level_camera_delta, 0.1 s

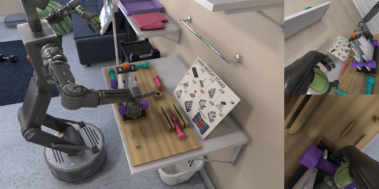R -56 864 874, -26 54 80, 17 84 -51, 34, tips 14 24 123, 24 72 126, 5 72 126, -10 41 58, -22 41 53. L -311 594 1340, 40 88 -24, -76 47 46, 33, tips 15 -22 124, 24 -71 125, 6 -70 125, -10 -41 65, -21 -39 59. Base. Camera 953, 0 66 75, 100 1 0

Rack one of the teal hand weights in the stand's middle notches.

R498499500500500500499t500499500i500500500m501499500r500500504l500500503 L500500500500500500501t500500500i500500500m500500500r500500500l500500500
